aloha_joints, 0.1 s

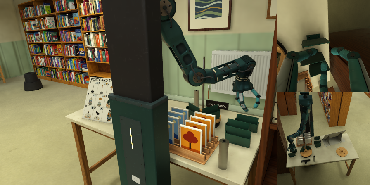R joints 42 20 84 24 -99 82, 418 -299 864, -2 -33 -94, -54 -79 29, 48, tips 0 -32 152, 28 16 152, -28 16 152. Torso joints 746. Base. Camera -695 -528 1333, 70 63 -32, 64 -76 -8
[0.740, 0.350, 1.473, 0.427, -1.730, 1.435, 0.33, 0.000, -0.032, 0.152, 0.028, 0.016, 0.152, -0.028, 0.016, 0.152, 0.746, 0.000, 0.000, 0.000]

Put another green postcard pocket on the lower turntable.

[0.750, 0.406, 1.341, 0.485, -1.722, 1.375, 0.33, 0.000, -0.032, 0.152, 0.029, 0.016, 0.153, -0.028, 0.016, 0.152, 0.746, 0.000, 0.000, 0.001]
